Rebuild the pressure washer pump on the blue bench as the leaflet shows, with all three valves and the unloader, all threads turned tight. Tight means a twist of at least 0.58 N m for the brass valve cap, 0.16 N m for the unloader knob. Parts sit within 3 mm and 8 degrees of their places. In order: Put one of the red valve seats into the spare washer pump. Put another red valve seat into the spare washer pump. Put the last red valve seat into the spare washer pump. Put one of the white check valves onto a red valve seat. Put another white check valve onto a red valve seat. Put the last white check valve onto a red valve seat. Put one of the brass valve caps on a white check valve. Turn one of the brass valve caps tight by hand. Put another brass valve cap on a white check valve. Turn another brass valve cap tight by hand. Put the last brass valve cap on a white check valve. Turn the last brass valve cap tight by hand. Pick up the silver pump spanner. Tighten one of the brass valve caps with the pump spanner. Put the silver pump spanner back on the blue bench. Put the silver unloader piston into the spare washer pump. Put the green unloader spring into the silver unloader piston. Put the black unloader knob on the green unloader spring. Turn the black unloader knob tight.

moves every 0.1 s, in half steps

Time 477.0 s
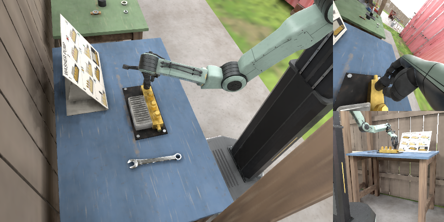C553 R502711455501600502522498598022t515534648i531579650m507570648r486552568e585661421

hold
Rt502499500i499501500m500502500
Rt502499500i500502500m500502500
Rt502495500i500505500m500507501r500499501
Rt503492500i500506500m500511502r500498505
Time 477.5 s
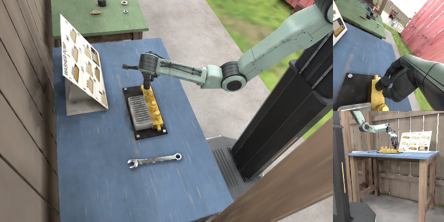C553 R502711455501600502522498598026t516532648i531581650m508573648r486552568e585661422

Rt504493500i500504500m500510502r501497508
Rt502498500i500501500m501507501r501497508
R500500500r500499506
Rr500500504
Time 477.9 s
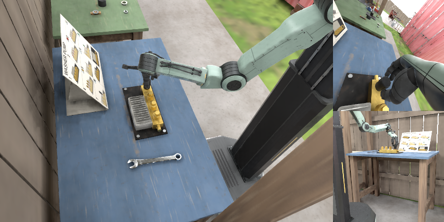C553 R502711455501600501522498598040t519526648i531586650m508585650r487548577e585661422

Rm500501500
hold
hold
R493500499498500501500t500499500i500501500m500501500
R487498501496500502500
